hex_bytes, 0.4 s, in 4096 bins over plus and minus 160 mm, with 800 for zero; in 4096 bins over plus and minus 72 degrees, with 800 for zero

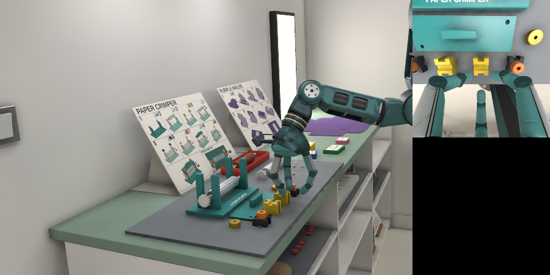R 196 360 1084, 0 100 0, 86 0 51, 41, tips 0 -29 152, 25 14 152, -25 14 152. Base. Camera 1277, -1 19 98, 100 7 0

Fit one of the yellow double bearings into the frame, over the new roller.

7FF80189A800800800B93800800800800800800800800800800800800
